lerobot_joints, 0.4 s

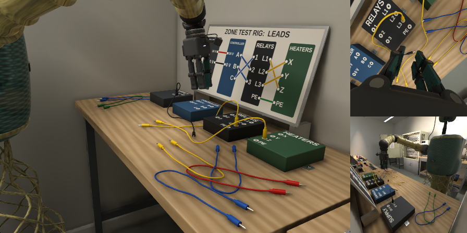R joints 122 51 57 112 96 80 118, 707 -287 1036, 9 -15 -98, -89 -45 -1, 28. Torso joints 651. Base. Camera 194 -1133 1230, 42 86 -30, 90 -44 0
{"j1.pos": 121.8, "j2.pos": 51.1, "j3.pos": 57.0, "j4.pos": 112.0, "j5.pos": 96.3, "j6.pos": 80.5, "j7.pos": 118.3, "grip.pos": 25, "t1.pos": 651.4, "forward.pos": 0.0, "left.pos": 0.0, "turn_left.pos": 0.0}

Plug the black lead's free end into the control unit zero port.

{"j1.pos": 122.9, "j2.pos": 42.6, "j3.pos": 52.9, "j4.pos": 110.9, "j5.pos": 93.9, "j6.pos": 89.9, "j7.pos": 145.7, "grip.pos": 25, "t1.pos": 651.4, "forward.pos": 0.0, "left.pos": 0.0, "turn_left.pos": 0.0}
